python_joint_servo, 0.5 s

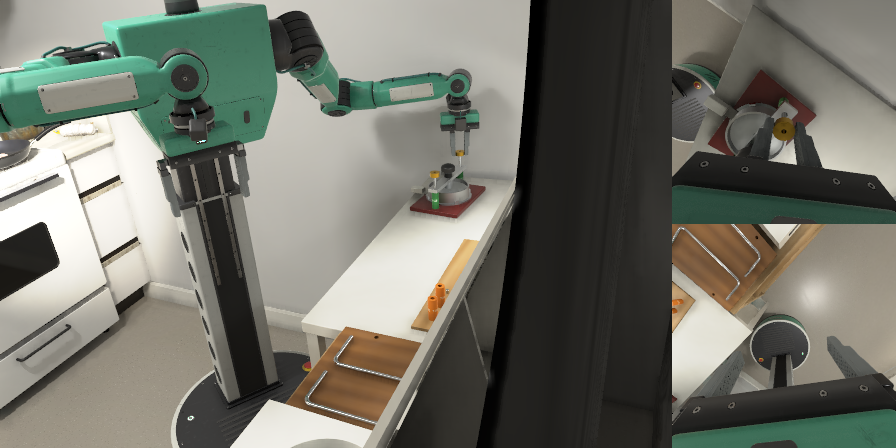R joints 98 39 -92 118 -83 90 -101, 485 -125 370, 0 0 -100, 0 -100 0, 110. L joints -50 31 68 99 57 -96 101, 70 746 131, 0 0 -100, 56 83 0, 27. Torso joints 794. Base. Camera 1375 -326 724, -81 39 -43, 48 87 -11
right.servo_j([1.705, 0.678, -1.601, 2.054, -1.453, 1.570, -1.766])
right.gripper.move(0.110)
left.servo_j([-0.869, 0.540, 1.179, 1.726, 0.987, -1.671, 1.766])
left.gripper.move(0.027)
torso.move(0.794)
base.move(0.000, 0.000, 0.000)

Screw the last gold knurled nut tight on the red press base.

right.servo_j([1.704, 0.678, -1.602, 2.056, -1.454, 1.569, -1.766])
left.servo_j([-0.920, 0.559, 1.158, 1.725, 1.026, -1.631, 0.637])
left.gripper.move(0.000)
